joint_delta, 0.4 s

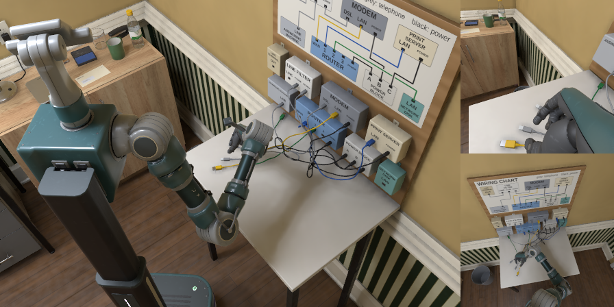R joints -18 24 36 115 65 -84 -2, 355 -319 117, -7 51 -86, 99 -2 -10, 12, tips 15 27 124, 15 66 126, 7 43 74, -10 40 66, -22 39 60. Torso joints 866. Base. Camera -626 -485 1248, 64 11 -76, 8 -99 -8

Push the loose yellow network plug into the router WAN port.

R528495467328623507288499t500500500i500499500m500500499r500500499l500500499
